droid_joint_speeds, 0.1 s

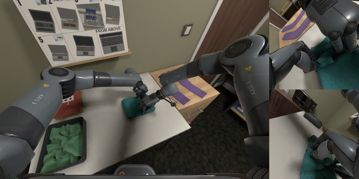R joints 98 40 -134 82 -156 -47 -130, 473 -68 40, -5 27 -96, -24 93 27, 2, tips 16 36 124, 24 54 125, 6 55 126, -13 49 121. L joints 78 28 -94 76 92 -43 -11, 591 -40 36, -7 22 -97, -29 93 23, 1, tips 16 -31 123, 24 -48 124, 6 -48 125, -13 -48 121. Torso joints 736. Base. Head 0 49. Camera 128 0 639, 66 0 -75, 0 -100 0

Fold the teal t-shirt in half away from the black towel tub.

[0.07, -0.03, -0.05, 0.04, -0.01, 0.06, 0.06, 1.00, -0.018, -0.130, 0.072, 0.010, 0.105, 0.040, 0.000, 0.082, 0.023, -0.005, 0.047, 0.003, -0.03, 0.07, 0.01, 0.09, -0.05, 0.11, 0.02, 1.00, -0.015, 0.113, 0.060, 0.011, -0.122, 0.052, 0.000, -0.091, 0.027, -0.007, -0.050, 0.000, 0.000, 0.000, 0.000, 0.00, 0.00, 0.00]
